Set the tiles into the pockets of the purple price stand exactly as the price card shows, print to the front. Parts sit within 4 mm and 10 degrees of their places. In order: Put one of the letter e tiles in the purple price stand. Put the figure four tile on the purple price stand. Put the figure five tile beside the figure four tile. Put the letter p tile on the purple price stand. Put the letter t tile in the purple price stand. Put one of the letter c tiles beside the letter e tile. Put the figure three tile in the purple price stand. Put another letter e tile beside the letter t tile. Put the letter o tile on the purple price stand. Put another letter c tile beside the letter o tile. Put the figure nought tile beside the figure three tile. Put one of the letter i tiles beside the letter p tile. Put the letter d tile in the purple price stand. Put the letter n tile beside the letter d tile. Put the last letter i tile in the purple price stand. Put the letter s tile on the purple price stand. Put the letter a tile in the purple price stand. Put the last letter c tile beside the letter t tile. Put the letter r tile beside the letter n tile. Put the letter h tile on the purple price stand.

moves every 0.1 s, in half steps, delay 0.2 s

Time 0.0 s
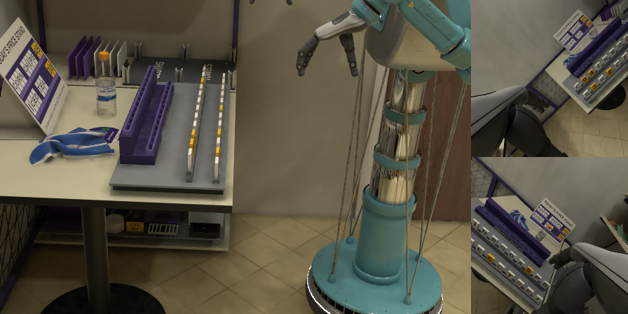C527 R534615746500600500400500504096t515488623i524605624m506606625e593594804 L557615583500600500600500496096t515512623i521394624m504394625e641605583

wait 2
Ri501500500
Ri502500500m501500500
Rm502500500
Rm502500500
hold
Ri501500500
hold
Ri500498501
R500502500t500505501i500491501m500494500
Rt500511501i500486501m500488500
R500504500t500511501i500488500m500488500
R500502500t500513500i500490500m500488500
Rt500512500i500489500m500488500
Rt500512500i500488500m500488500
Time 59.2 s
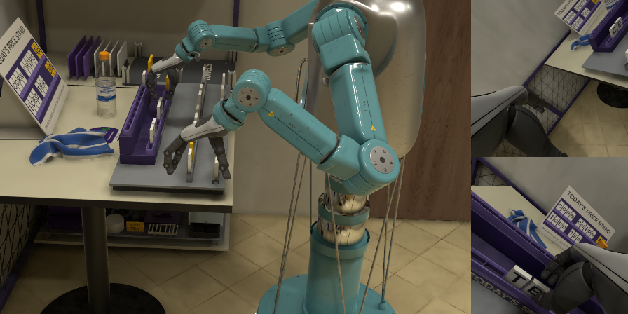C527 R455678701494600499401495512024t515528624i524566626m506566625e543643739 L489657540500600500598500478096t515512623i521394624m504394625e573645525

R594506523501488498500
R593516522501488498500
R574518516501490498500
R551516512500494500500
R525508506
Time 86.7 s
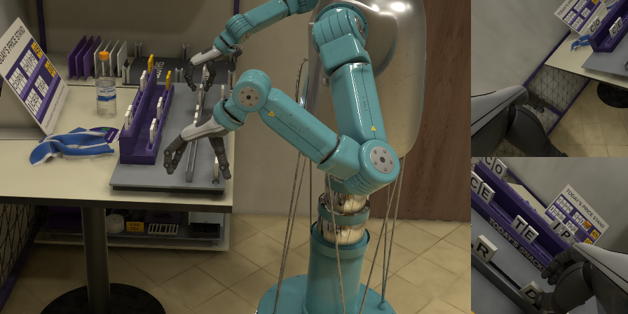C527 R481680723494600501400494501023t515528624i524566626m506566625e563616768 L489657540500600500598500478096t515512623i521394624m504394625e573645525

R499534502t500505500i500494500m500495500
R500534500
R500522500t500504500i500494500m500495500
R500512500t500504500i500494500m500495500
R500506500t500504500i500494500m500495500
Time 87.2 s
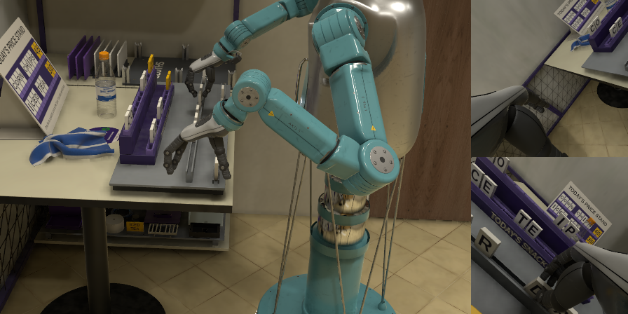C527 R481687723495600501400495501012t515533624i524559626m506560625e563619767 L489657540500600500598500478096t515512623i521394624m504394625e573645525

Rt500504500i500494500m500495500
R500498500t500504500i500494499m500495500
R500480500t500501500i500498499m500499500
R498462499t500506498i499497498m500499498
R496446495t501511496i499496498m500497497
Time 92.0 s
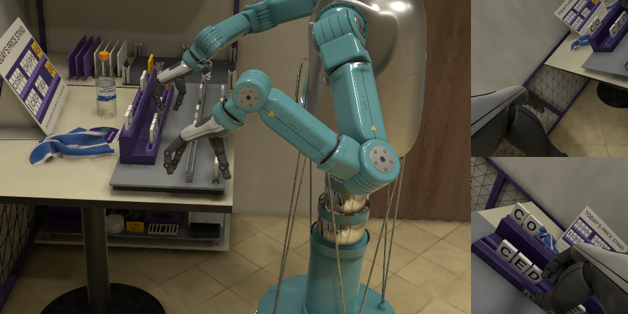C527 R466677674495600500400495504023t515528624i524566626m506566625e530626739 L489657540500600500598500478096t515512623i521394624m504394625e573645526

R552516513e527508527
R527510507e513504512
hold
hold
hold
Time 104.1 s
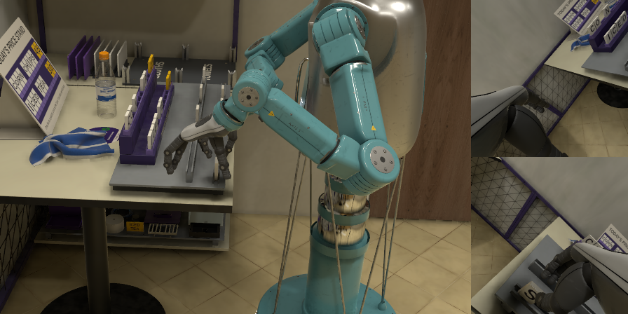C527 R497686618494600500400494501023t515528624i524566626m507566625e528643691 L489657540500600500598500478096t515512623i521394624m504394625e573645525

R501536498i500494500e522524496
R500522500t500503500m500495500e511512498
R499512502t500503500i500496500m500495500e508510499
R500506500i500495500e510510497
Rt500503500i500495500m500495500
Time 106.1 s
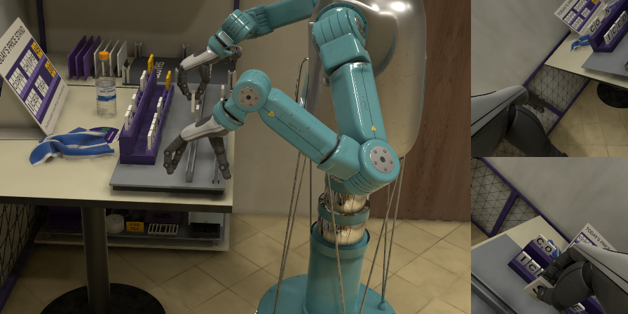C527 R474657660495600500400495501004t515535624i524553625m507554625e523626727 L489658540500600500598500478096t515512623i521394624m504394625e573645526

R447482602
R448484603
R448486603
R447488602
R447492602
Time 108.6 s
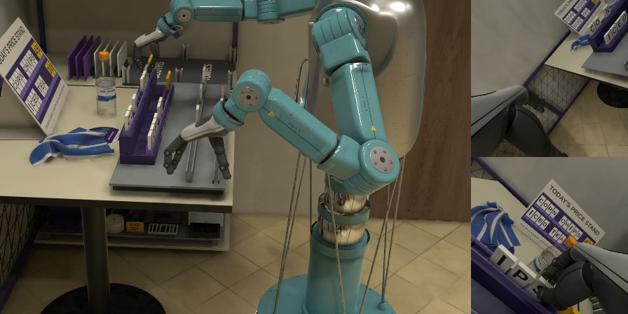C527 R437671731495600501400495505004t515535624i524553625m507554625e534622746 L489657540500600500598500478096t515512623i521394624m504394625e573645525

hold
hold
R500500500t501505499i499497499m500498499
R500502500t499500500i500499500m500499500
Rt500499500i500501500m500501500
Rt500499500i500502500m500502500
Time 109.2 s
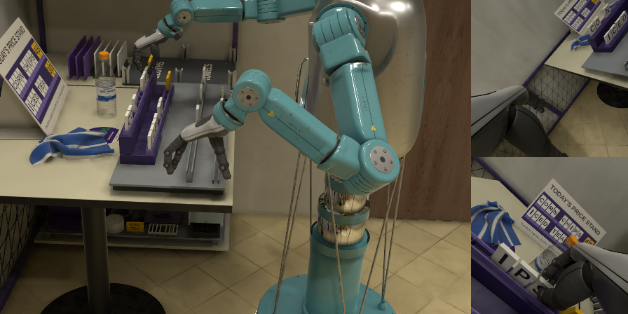C527 R437671731495600501400495505005t515535624i524554625m507554625e534621746 L489657540500600500598500478096t515512623i521394624m504394625e573645526

R500498500t500498500i500503500m500503500
R500492500t500497500i500503500m500503500
R500482500t500493500i500510500m500510500
R503472502t500495500
R522460503t500498500
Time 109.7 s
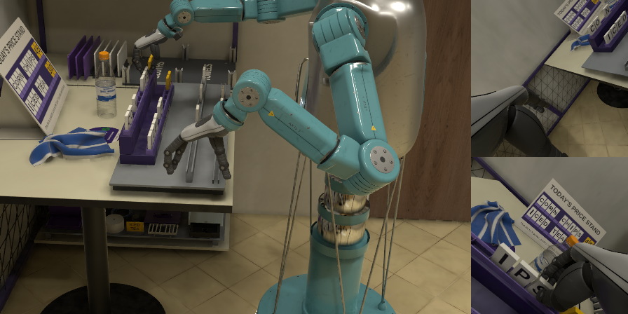C527 R437670731495600501400495505014t515530624i524558625m507559625e534621747 L489657540500600500598500478096t515512623i521394624m504394625e573645526

R549456508500498500500i500503500
R580480513
R600512515498498499500
R607538515498498499500
R604550516498496499500e594504550
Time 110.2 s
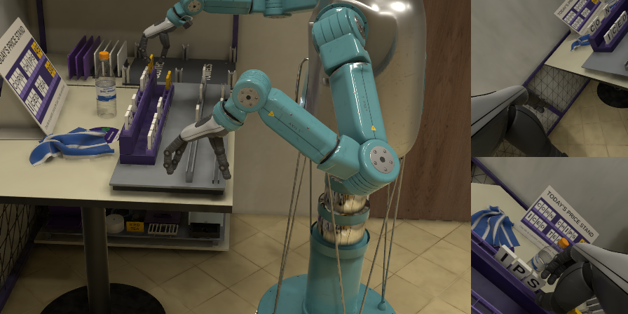C527 R452664734495600501400495504023t515528624i524566625m507566625e547620758 L489657540500600500598500478096t515512623i521394624m504394625e573645526

R601558513e591498541
R597560513498498499500
R578550511
R555538510500498500500
R527522504
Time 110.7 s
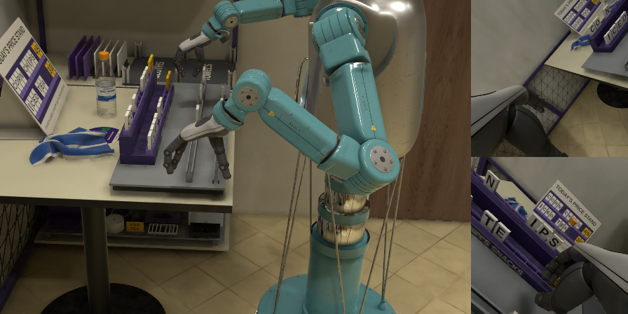C527 R476676737495600500400494502023t515528624i524566625m507566625e569620768 L489657540500600500598500478096t515512623i521394624m504394625e573645526

hold
hold
R500500500
R500502500t500503500i500497500m499497500
R500518500t500505500i500495500m499495500
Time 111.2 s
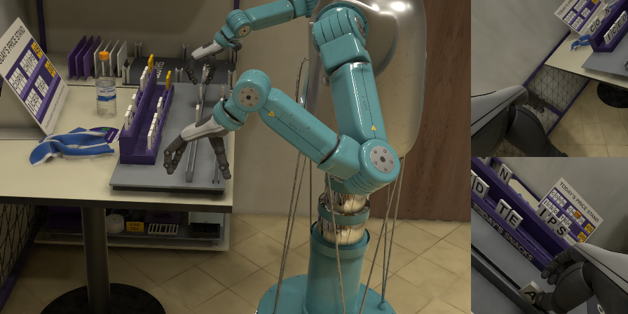C527 R481680738494600500400494501023t515528624i524566625m507566625e572620769 L489657540500600500598500478096t515512623i521394624m504394625e573645526

R500532500t500505500i500495500m500495500
R501532498t500505500i500495500m500495500
R501522498t500504500i500495500m500495500
R500512500t500504500i500495500m500495500
Rt500504500i500494500m500495500
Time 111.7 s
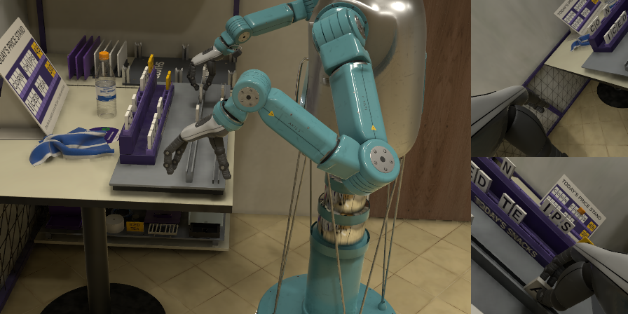C527 R481686738495600500400495501010t515534624i524559626m506559625e572623768 L489657540500600500598500478096t515512623i521394624m504394625e573645526

R498502499t500502500i500494500m500495500
R500498500i499498499m500499499
R500482500t501507497i499498498m500498498
R497466498t502512496i498497498m500497498
R483460486m500496498
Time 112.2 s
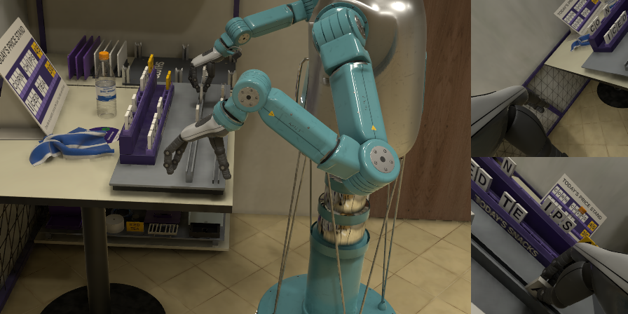C527 R481685738495600501400495501005t515535625i524555626m506556625e572622768 L489657540500600500598500478096t515512623i521394624m504394625e573645526

R468462472i499495498m499495498
R451460455i499494498
R439458444t501509497
R433458440e422506469
R431462438
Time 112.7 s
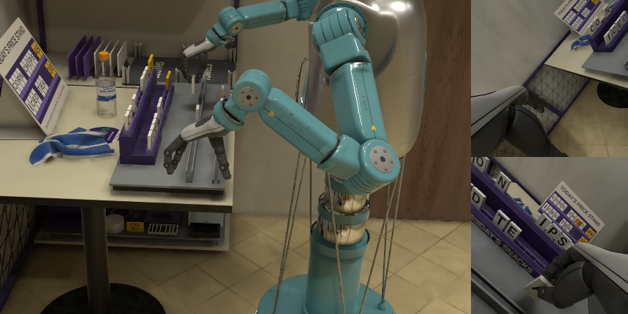C527 R471675729495600500400495501004t515537624i524556625m506556625e562624764 L489657540500600500598500478096t515512623i521394624m504394625e573645526

R429470437
R430480436
R446496449
R464510467
R483510486
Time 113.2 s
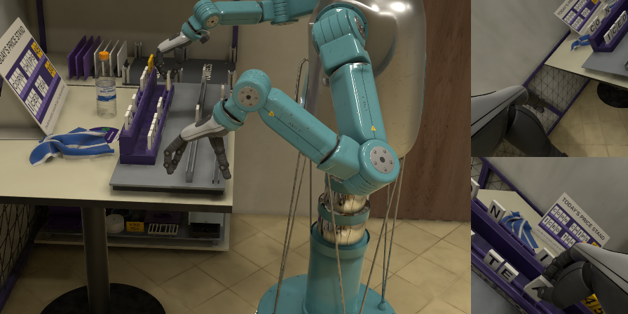C527 R453669712495600500400495501004t515537624i524555625m506556625e542625752 L489657540500600500598500478096t515512623i521394624m504394625e573645525

hold
R500500500
hold
R500506500
R501536498500502503500
R502566497
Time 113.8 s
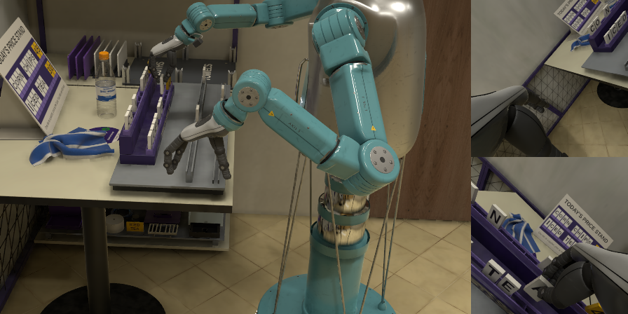C527 R452670711494600501400494501004t515537624i524555625m506556625e540626750 L489657540500600500598500478096t515512623i521394624m504394625e573645525

R501566498500500503500
R500546500
R500530500
R500520500
R500510500
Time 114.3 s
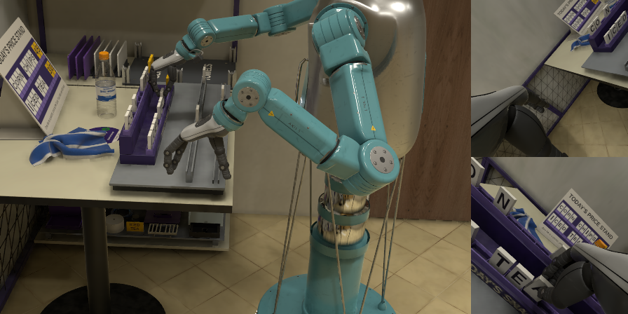C527 R452683711493600501400493502004t515537624i524555625m506556625e542632748 L489657540500600500598500478096t515512623i521394624m504394625e573645525

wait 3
R500502500t500505499i499497499m500498499
Rt501500500i500499500m500499500
Rt500499500i500501500m500501500
Rt500499500i500502500m500502500
R500498500t500498500i500503500m500503500
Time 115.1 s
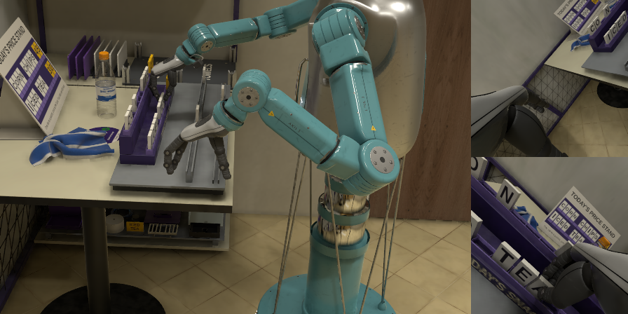C527 R452685711493600501400492502005t515536624i524556626m506556625e542633747 L489657540500600500598500478096t515512623i521394624m504394625e573645525

R500494500t500497500i500503500m500503500
R500484500t500492500i500509500m500508500e497486505
R504472501t500494500
R524454507i500506500
R550444513
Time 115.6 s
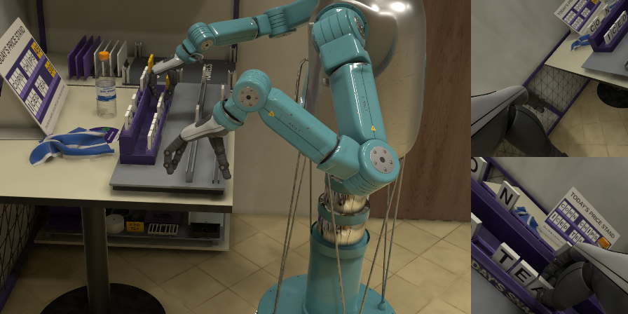C527 R452683711493600501400493502017t515530624i524562626m506562625e542631749 L489657540500600500598500478096t515512623i521394624m504394625e573645526

R581458521
R602486526500500497500
R610510529
R609526526
R607540525
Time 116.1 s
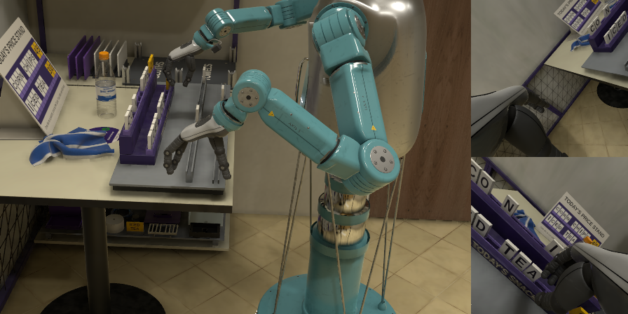C527 R470674716493600501400493502023t515528624i524566626m506566625e559627761 L489657540500600500598500478096t515512623i521394624m504394625e573645526

R600546525498498496500e583476532
R581544521e566476525
R560536516e547484514
R534522507e525492506
hold
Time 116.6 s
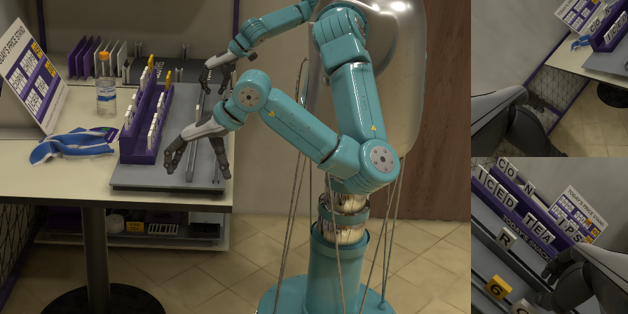C527 R495684722494600500400494501023t515528624i524566626m506566625e578622769 L489658540500600500598500478096t515512623i521394624m504394625e573645526

hold
hold
R497518500t500506500i500494500m500495500
R497534500
R498534499i500494500m500495500
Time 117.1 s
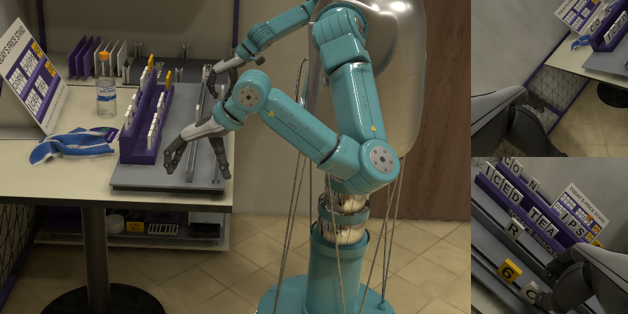C527 R498686723494600500400494501023t515528624i524566626m506566625e579622769 L489657540500600500598500478096t515512623i521394624m504394625e573645526

R498522499t500505500i500494500m500495500
R500512500t500504500i500494500m500495500
Rt500505500i500494500m500495500
R500502500t500505500i500493500m500495500
R500498500t500501499i499497499m500499499
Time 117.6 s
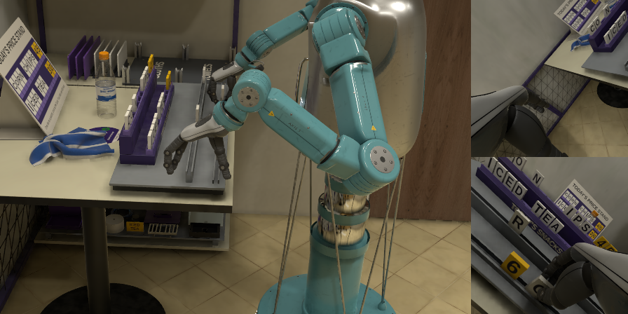C527 R498692723495600500400495501007t515536625i524557626m506557626e579625768 L489657540500600500598500478096t515512623i521394624m504394625e573645526

R500482500t501505498i499496498m500498498
R496462499t501510497i498495497m500497498
R478440489t502515495i499497497m500496498
R456428479i499499498
R437424467t503513496i499497498
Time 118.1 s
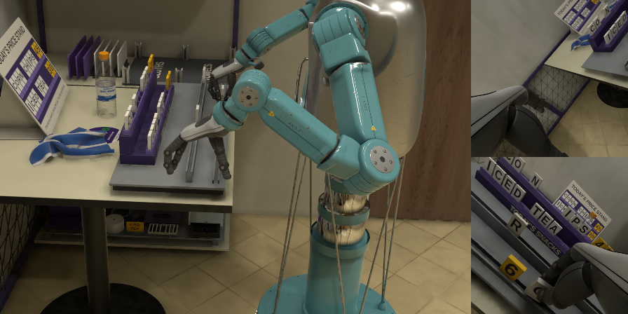C527 R497687722495600500400495501004t514535625i524552626m506555625e577623769 L489657540500600500598500478096t515512623i521394624m504394625e573645526

R425426461t502511497i499495498m500495498
R417432458e409504469
R413436457e404498463
R410442453
R409448452
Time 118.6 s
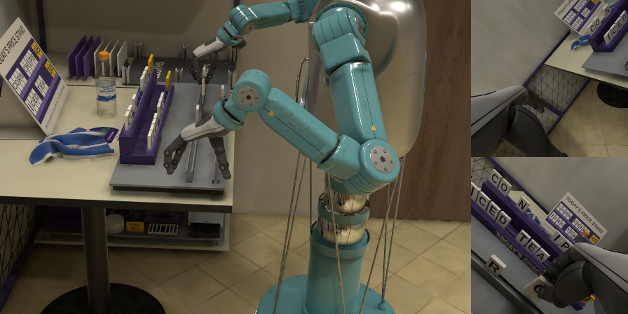C527 R476666712495600500400495501004t515537624i524555626m507556625e557624762 L489657540500600500598500478096t515512623i521394624m504394625e573645526

R404454451
R401464449
R400476448
R400486451
R413498457
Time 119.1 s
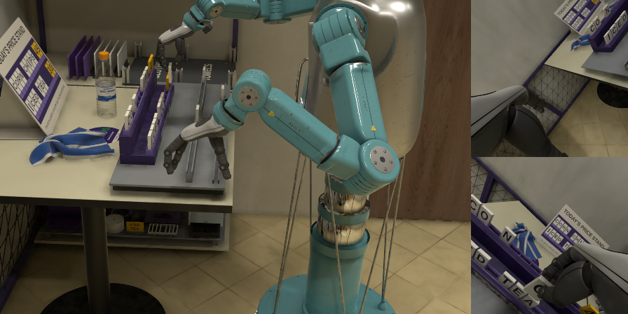C527 R454656700495600500400495501004t515537624i524555626m507556625e533622745 L489657540500600500598500478096t515512623i521394624m504394625e573645525

R431508466
R461510482t502510497i498493497m499494497
hold
R499502502
hold
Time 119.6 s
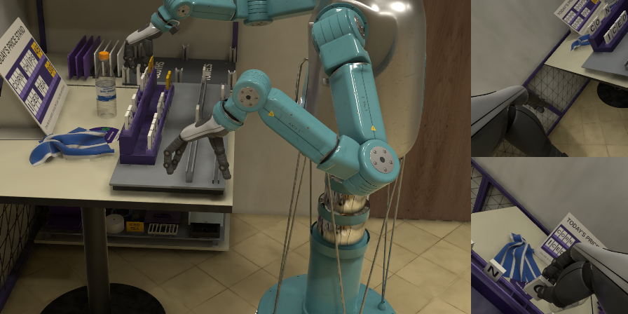C527 R436656691495600500400495501004t515537624i524555626m507556625e523620731 L489658540500600500598500478096t515512623i521394624m504394625e573645525

R500508500
R500536500503504500500e501508496
R501566498505508496500
R502566497504506498500
R501548498
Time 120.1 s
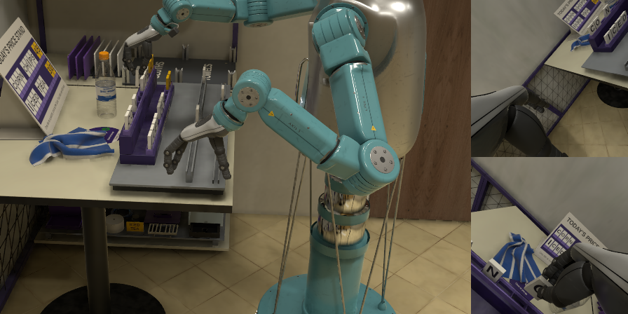C527 R436661691495600501400495503004t515537625i524555626m506556625e523622730 L489657540500600500598500478096t515512623i521394624m504394625e573645525

R502530501
R500520500
R500510500
hold
hold
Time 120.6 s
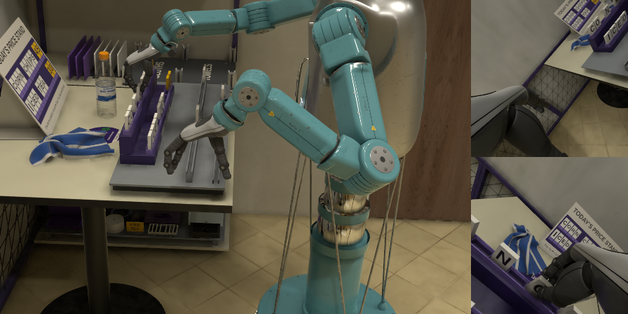C527 R436671690496600503400496505004t515537625i524555626m506556625e524625729 L489657540500600500598500478096t515512623i521394624m504394625e573645526

hold
Rt501505498i499497499m500497499
R500502500t501500500i500499500m500499500
Rt500499500i500501500m500501500
Rt500499500i500502500m500502500
R500498500t500498500i500503500m500503500
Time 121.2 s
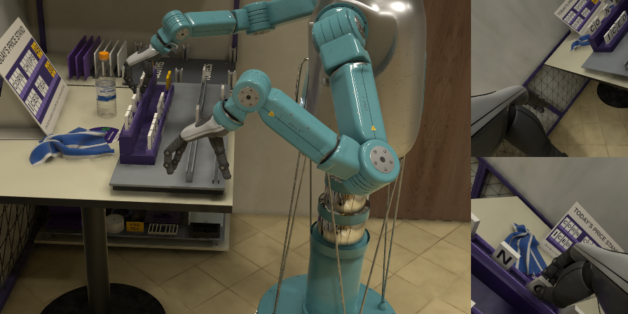C527 R437671690496600503400496505005t515536625i524556626m507556625e524626729 L489657540500600500598500478096t515512623i521394624m504394625e573645526

R500494500t500498500i500503500m500503500
R500482500t500492500i500509500m500508500
R502472501t500494500
R520458502
R546454504
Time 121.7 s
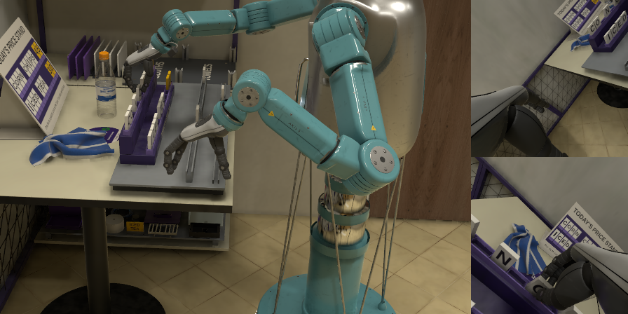C527 R437669690496600503400496505017t515531625i524562626m507562625e524624729 L489657540500600500598500478096t515512623i521394624m504394625e573645526

R578480504497498500500e537504558
R600514505
R609538506498498499500
R607550505498496499500
R603560504
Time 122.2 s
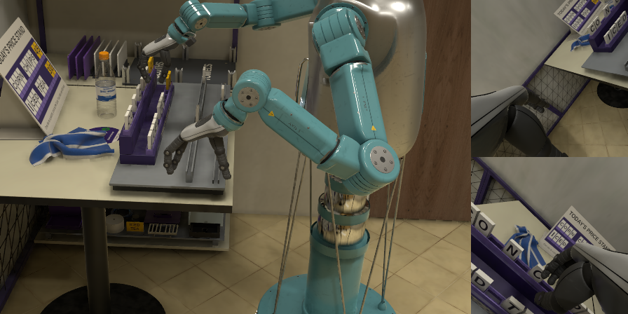C527 R454665692495600502400495504023t515528625i524566626m507566625e535627743 L489657540500600500598500478096t515512623i521394624m504394625e573645526

R598562504498498499500
R576552503
R552538503500498500500e538510520
R526520501
R508506499498500499500
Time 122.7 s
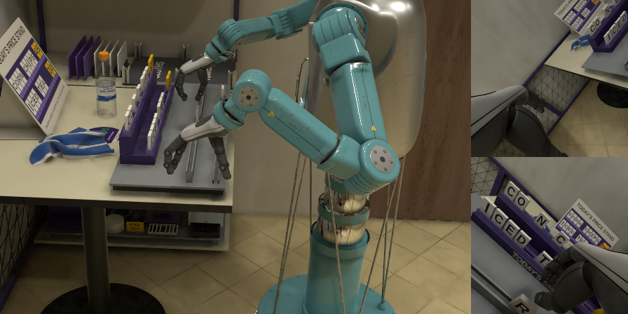C527 R478679693494600500400494502023t515528625i524566626m507566625e550635752 L489657540500600500598500478096t515512623i521394624m504394625e573645526

R500502500
hold
hold
R500518500t500506499i500493499m500496500
R500534500
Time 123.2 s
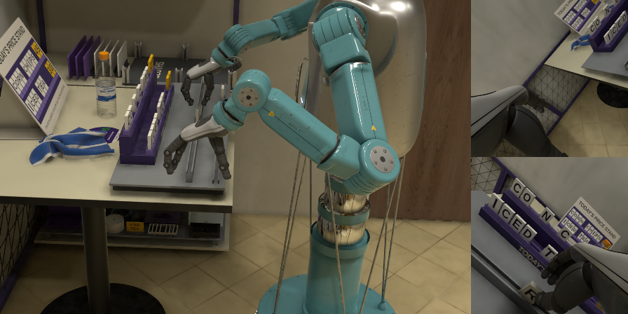C527 R480680693495600500400495502023t515528625i524566626m507566625e551635752 L489657540500600500598500478096t515512623i521394624m504394625e573645526

R500534500t500506500i500494500m500495500
R498522499i500495500m500495500
R500512500t500503500i500495500m500495500
R500506500t500504500i500494500m500495500
R500502500t500505500i500495500m500495500
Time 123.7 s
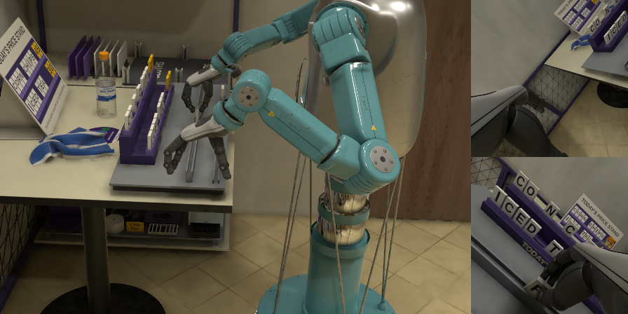C527 R480687693495600500400495502008t515535624i524557625m507558625e552637751 L489657540500600500598500478096t515512623i521394624m504394625e573645526

R500498500t500499500i499500500m500495500
R500482500t500503499i499498499m500499499
R497464498t501508497i499496498m499498498
R480452486t501513496i499494498m499498498
R461448472m500496498
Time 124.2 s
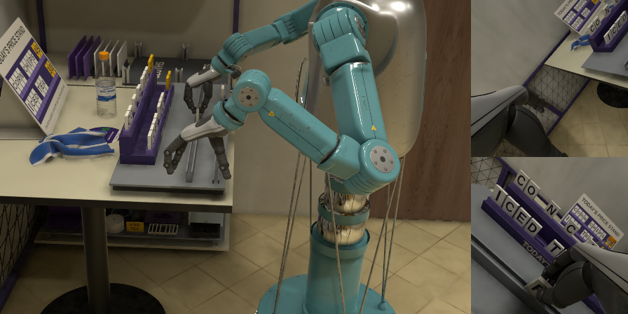C527 R480683693495600500400495502005t515535625i524555626m507555625e551636752 L489657540500600500598500478096t515512623i521394624m504394625e573645526

R440442457m500496498e432480461
R428438446
R423436443
R421438441
R418442439
